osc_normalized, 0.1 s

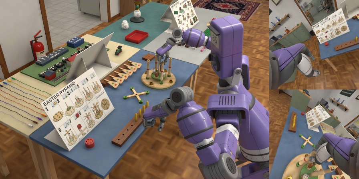R 512 -430 188, 3 2 -100, 73 69 4, 6, tips 15 30 125, 16 57 126, 7 45 63, -10 43 56. L 383 359 342, 0 0 -100, -100 -4 0, 24, tips 15 -19 124, 15 -75 126, 6 -43 74, -10 -40 66. Base. Camera 195 1227 1167, 24 -78 -58, -96 -29 0

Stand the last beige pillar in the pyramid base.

[-0.004, 0.002, -0.012, -0.002, 0.007, -0.007, 1.00, 0.000, 0.000, 0.000, 0.000, 0.000, 0.000, 0.000, 0.000, 0.000, 0.000, 0.000, 0.000, 0.000, 0.000, 0.000, 0.000, 0.000, 0.000, 0.50, 0.000, 0.000, 0.000, 0.000, 0.000, 0.000, 0.000, 0.000, 0.000, 0.000, 0.000, 0.000, 0.000, 0.000, 0.000]
